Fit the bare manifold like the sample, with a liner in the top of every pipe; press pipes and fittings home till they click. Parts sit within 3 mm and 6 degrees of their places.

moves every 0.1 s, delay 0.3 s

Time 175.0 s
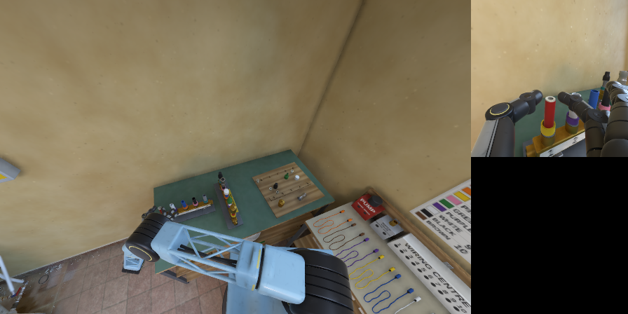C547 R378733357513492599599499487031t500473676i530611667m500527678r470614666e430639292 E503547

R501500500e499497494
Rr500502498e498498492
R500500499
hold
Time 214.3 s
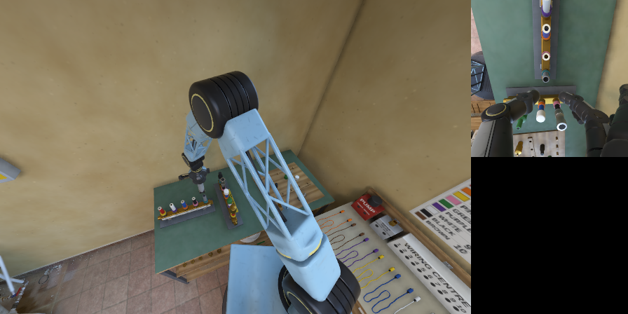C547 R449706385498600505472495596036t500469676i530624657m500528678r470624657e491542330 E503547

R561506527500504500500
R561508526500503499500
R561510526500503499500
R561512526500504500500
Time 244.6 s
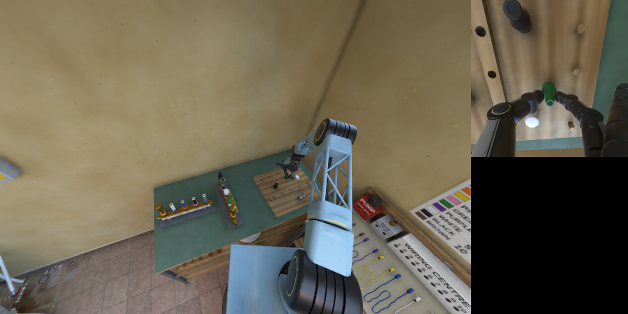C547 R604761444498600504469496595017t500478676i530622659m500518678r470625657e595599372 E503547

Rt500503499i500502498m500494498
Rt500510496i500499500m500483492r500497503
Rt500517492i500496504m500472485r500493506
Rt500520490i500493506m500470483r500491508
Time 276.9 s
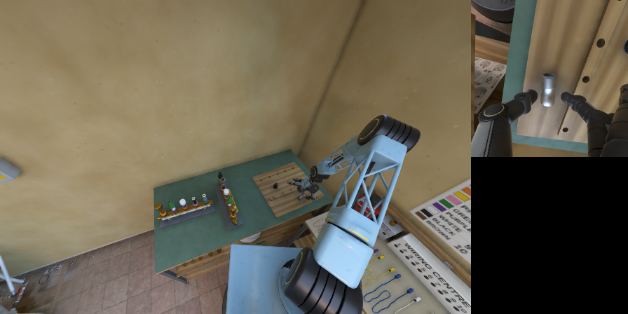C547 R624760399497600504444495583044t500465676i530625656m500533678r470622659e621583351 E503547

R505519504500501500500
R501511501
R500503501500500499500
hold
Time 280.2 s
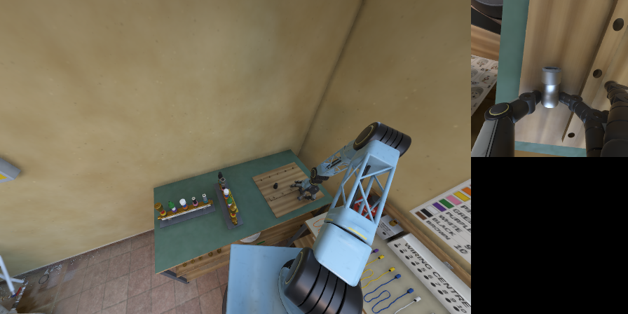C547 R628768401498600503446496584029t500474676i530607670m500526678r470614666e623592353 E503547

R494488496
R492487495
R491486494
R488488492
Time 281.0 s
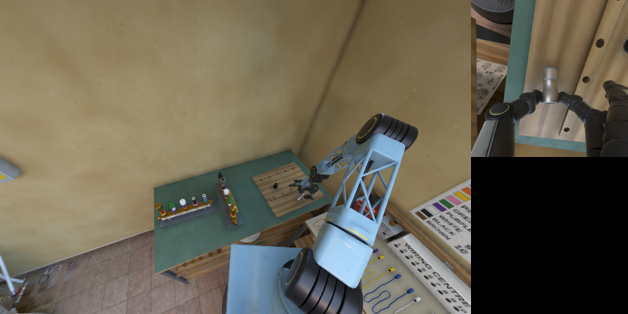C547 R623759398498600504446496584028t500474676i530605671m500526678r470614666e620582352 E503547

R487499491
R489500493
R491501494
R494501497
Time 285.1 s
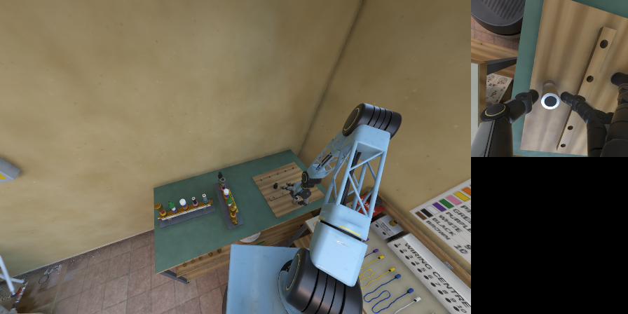C547 R607758388498600504446496584041t500467676i530624657m500532678r470620661e606576357 E503547

R500509501r500502498
R500506501r500504496
hold
R500501500
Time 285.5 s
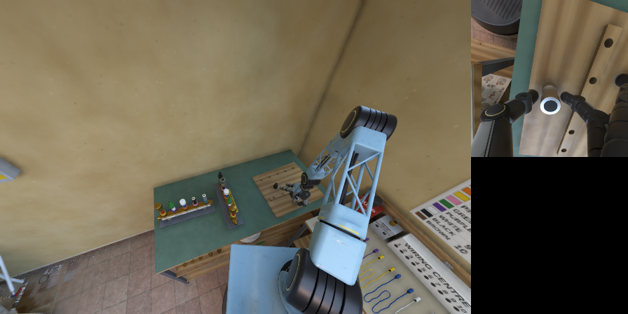C547 R607762388498600503446496584041t500467676i530625657m500532678r470622659e607579358 E503547

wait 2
Rt500505500m500496500r500502498
Rt500506500m500495500
Rt500506500m500495500
Rt500506500m500495500r500503497
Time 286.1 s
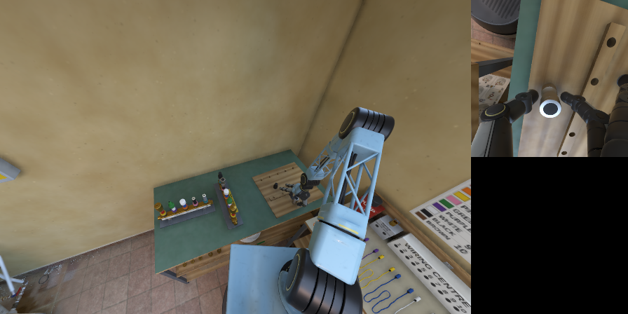C547 R607763388498600504446496584041t500467676i530625657m500532678r470622659e606580359 E503547

Rt500506500m500495500
Rt500506500m500495500
Rt500502499m500499500
Rt500510496i500498501m500486495r500502498
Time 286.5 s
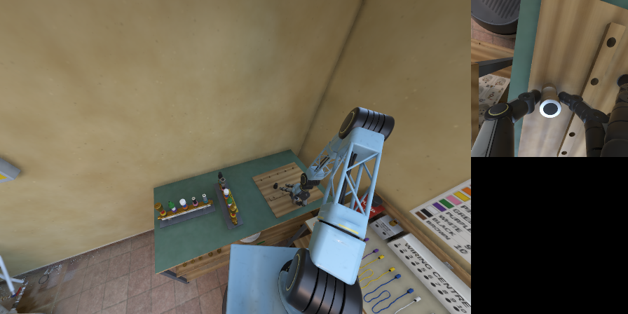C547 R607763388498600504446496584030t500473676i530625657m500526678r470621660e606580359 E503547

Rt500519492i500495504m500472488r500499501
Rt500525489i500492506m500463482r500495504
Ri500492506r500493505
Ri500492506r500492506
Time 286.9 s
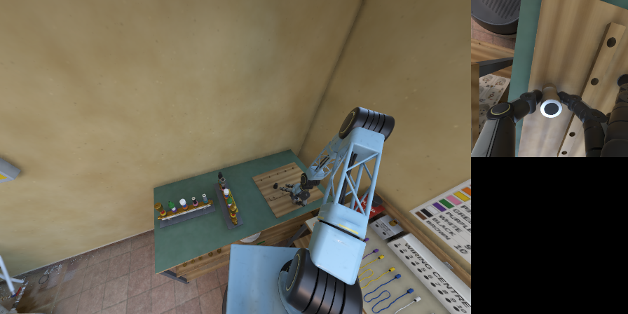C547 R607763388498600504446496584026t500476676i530624658m500524678r470620661e606580359 E503547

Ri500492505m500464483r500492505
Ri500492505r500492505
Ri500492505
Ri500492505r500493504
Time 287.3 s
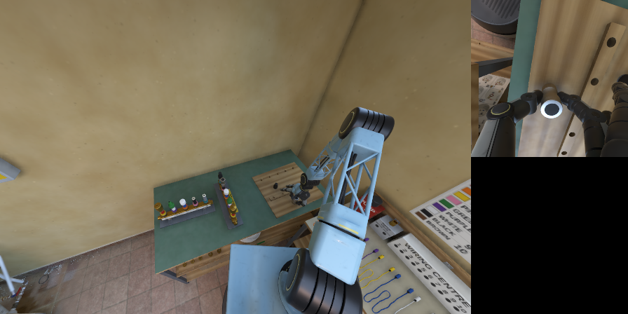C547 R607763388498600504446496584023t500477675i530615665m500523678r470613666e606580359 E503547

Ri500492505r500493504
Ri500492504
Ri500492504r500496502
R499493500
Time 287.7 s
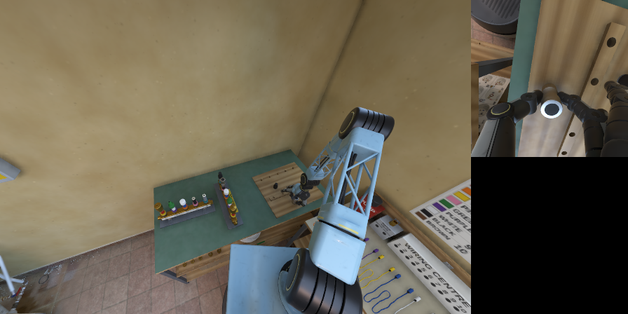C547 R607763388498600504446496584023t500477675i530606670m500523678r470605672e606580359 E503547

R498481500
R490469499500501500500i500498501m500463482r500498501
R478461498
R466459497500501500500
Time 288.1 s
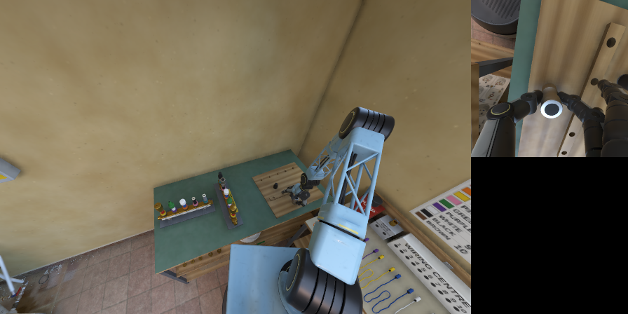C547 R607762388498600504446496584023t500477675i530597675m500523678r470599675e606579359 E503547

R459463497500501500500
R454468497499502500500
R452471497499502500500
R450474497499502501500
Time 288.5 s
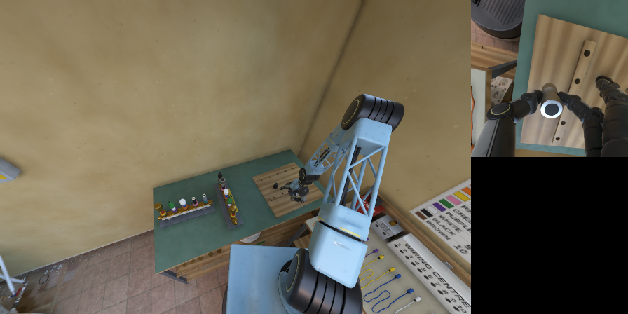C547 R598747387498600504447495585023t500477675i530595676m500523678r470597676e599565355 E503547

R449476496499502501500
R449477496500502500500
R448479497500502500500
R447480496
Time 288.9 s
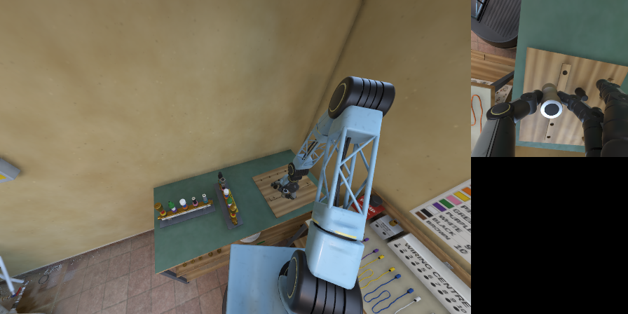C547 R578734386498600504450495587023t500477675i530595676m500523678r470597676e581552354 E503547

R448480496499502501500
R448479496
R448479496500502500500
R448479496500502500500
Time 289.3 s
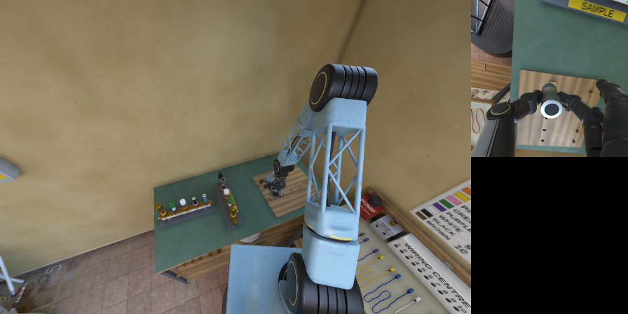C547 R556725385498600504452496588023t500477675i530595676m500523678r470597676e563544351 E503547

R448480496500502500500
R448480497500502500500
R448480497500502501500
R447480496499502501500
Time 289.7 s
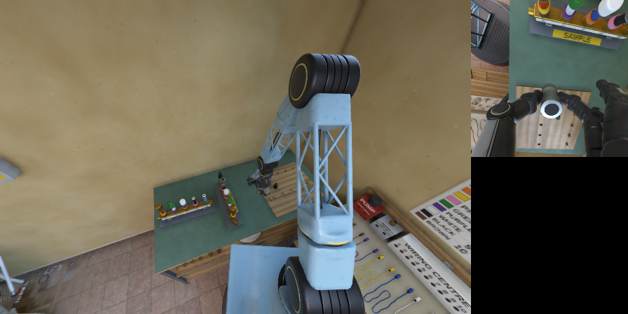C547 R534716383498600504455495589023t500477675i530595676m500523678r470597676e546537345 E503547

R448480496499502500500
R447481497500502500500
R446483496
R447484496500502501500
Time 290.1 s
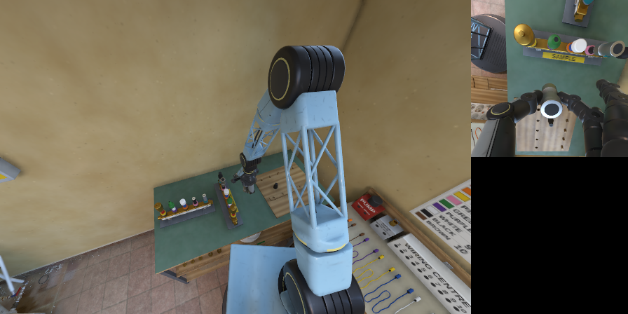C547 R511708382498600504459496591023t500477675i530595676m500523678r470597676e531532337 E503547

R447485496
R446487497500502500500
R445489496500502500500
R445491496500502501500
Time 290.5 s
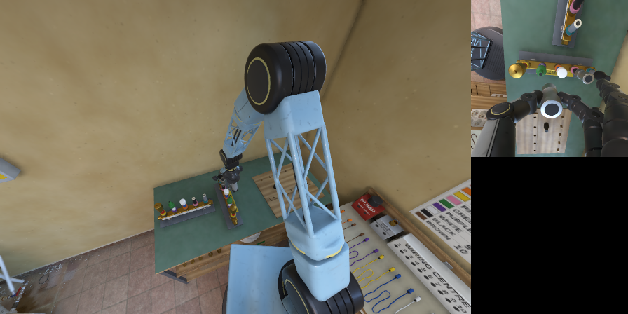C547 R488700380499600504461496592023t500477675i530595676m500523678r470597676e518529329 E503547

R445494496500502501500
R445499496500502500500
R445506496500502500500
R448515496500502501500
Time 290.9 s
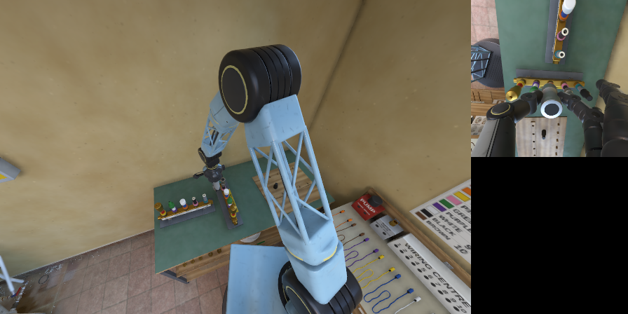C547 R465695379499600504464496593023t500477675i530595676m500523678r470597676e507530325 E503547

R453525497500502501500
R463534498
R475540498501501501500
R487537499
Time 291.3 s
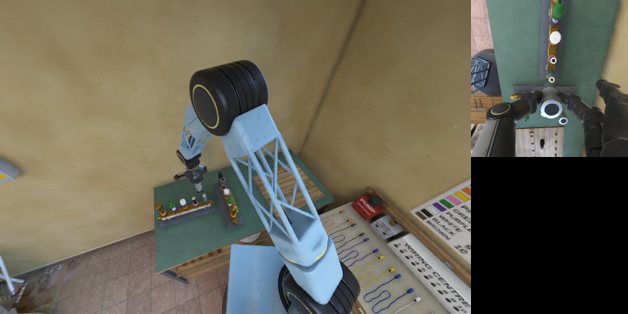C547 R442698377499600504467496594023t500477675i530595676m500523678r470597676e493537324 E503547

R496528500
R500517500
hold
R501500500
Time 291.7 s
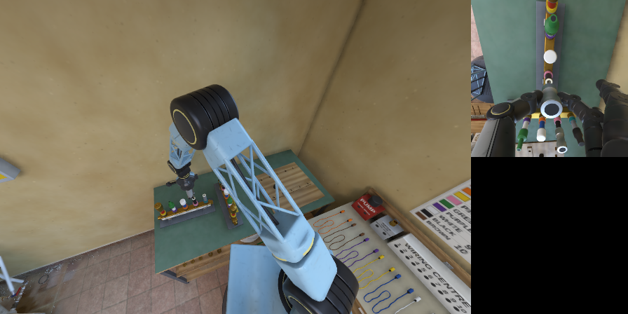C547 R430714377499600504469496595023t500477675i530595676m500523678r470597676e480550328 E503547

hold
hold
hold
R501505499501500499500
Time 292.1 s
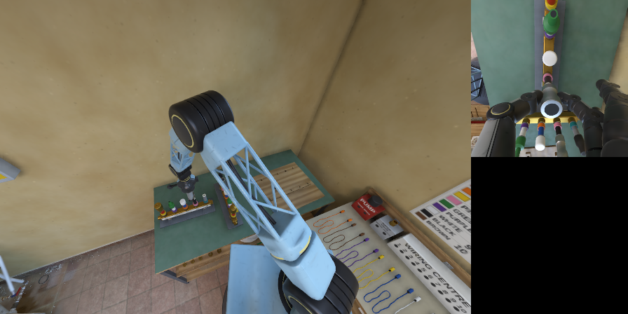C547 R429718377498600504469495595023t500477675i530595676m500523678r470597676e478553329 E503547

R502510499
R501512499
R501511501
R501510500
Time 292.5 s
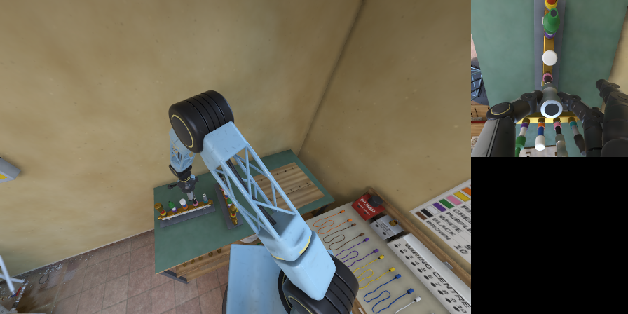C547 R429719377499600505469495595023t500477675i530595676m500523678r470597676e477553329 E503547

R500510500
R500511500
R501513500
R501512500
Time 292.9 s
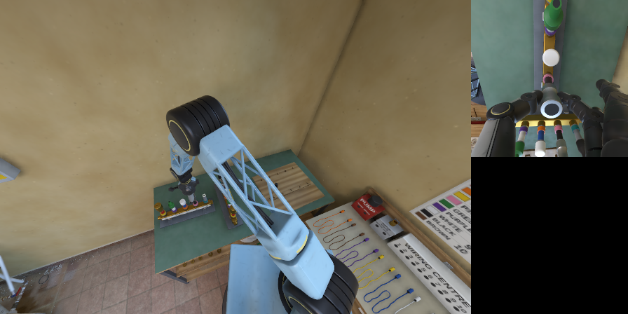C547 R430724376499600505469495595023t500477675i530595676m500523678r470597676e475557330 E503547

R500511500
R500510500501500500500
R501513500
R501514500
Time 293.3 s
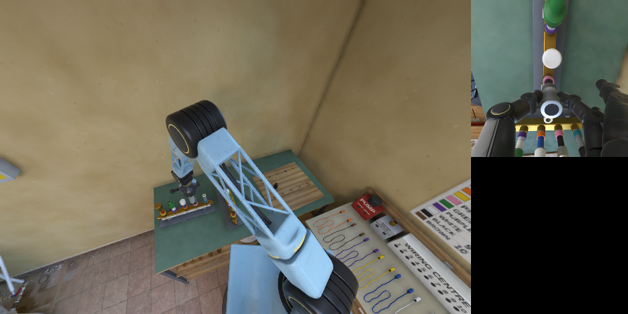C547 R430730376499600505469495595023t500477675i530595676m500523677r470597676e474560332 E503547

Rm500464483r500499500
hold
hold
R501511501t500512496m500481494
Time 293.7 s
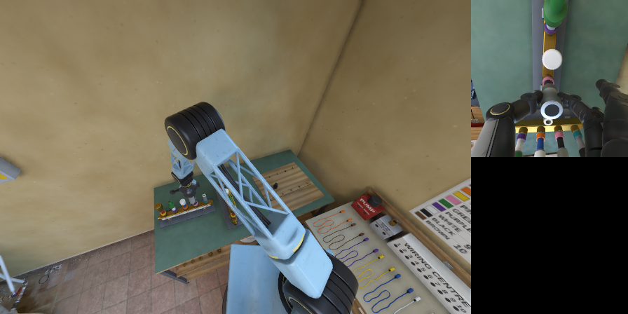C547 R429731377499600506469494595022t500478675i530595676m500523677r470597676e472561332 E503547

R501510501t500499500m500499500
R501509501m500500501
R501507501t500499500
R501503500m500499500
R500496500t500501500m500498499
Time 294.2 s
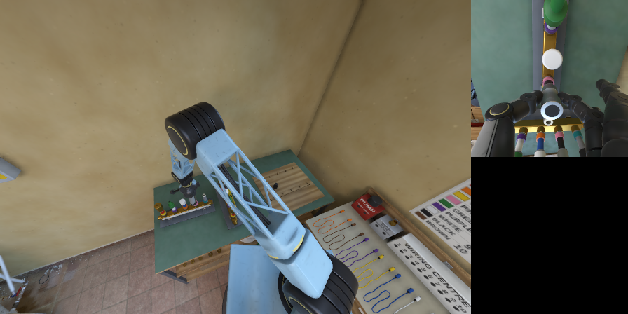C547 R429731377499600506469494595025t500476674i530595676m500525677r470596676e472561332 E503547

R501483500t500497500i500502499m500502499r500502499
R502469501t500492500i500515492m500506499r500514492
R506456501i500520489r500517490
R511449502t500494501i500520488m500504501r500516490
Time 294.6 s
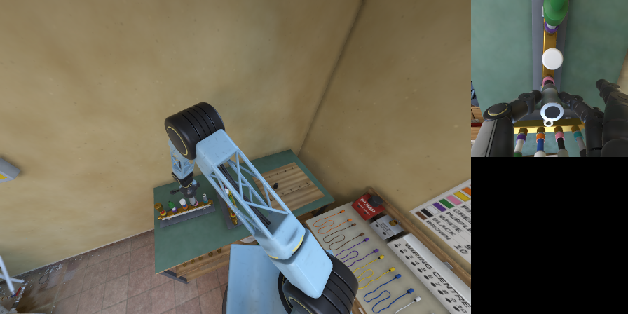C547 R430731376499600506469494595030t500473675i530595676m500527678r470596676e472561332 E503547

R519449505i500515489r500514490e533464492
R527454509i500510492r500511492e537467495
R537463512i500507494r500509493e536472498
R545473513r500506495e535477501
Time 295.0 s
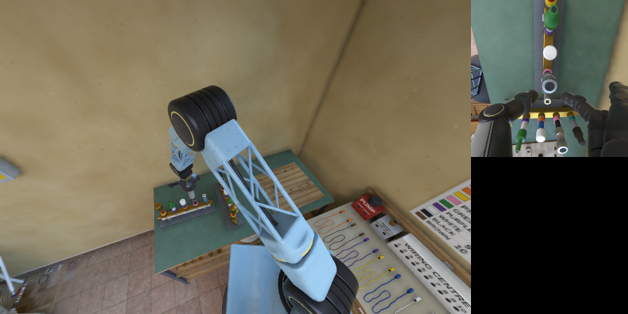C547 R433712378499600507469493595043t500466675i530615665m500533678r470613666e480549327 E503547

R550484515i500502498e534484505
R553494516e531490509
R553502516i500501499e529495513
R553508516499500500500e527499516
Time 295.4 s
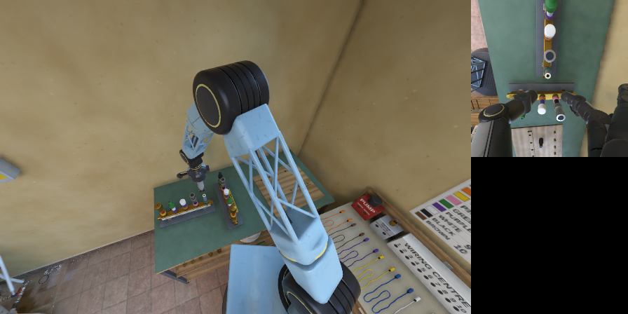C547 R449697383499600506469493595044t500465676i530623658m500532678r470623658e495536325 E503547

R552513516
R552516516
R551518516
R551520515
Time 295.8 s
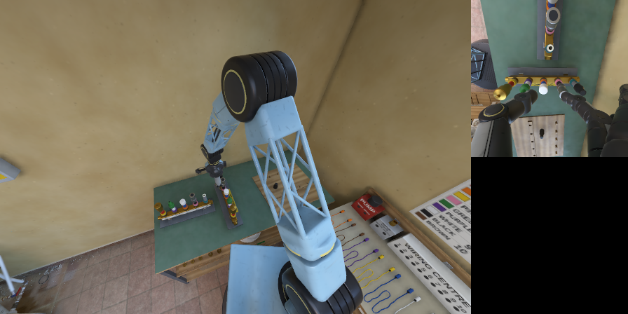C547 R472699389499600505469494595044t500465676i530624657m500532678r470624657e508533330 E503547

R550522515
R549523515
R548524515
R547524515
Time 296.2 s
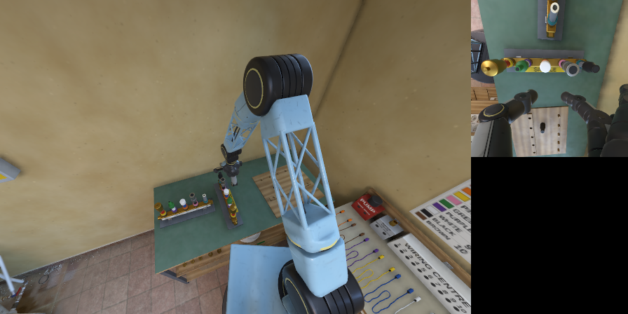C547 R494707396498600505468495595044t500465676i530624657m500532678r470624657e519536339 E503547

R548524514
R548525515
R549525515
R549525514
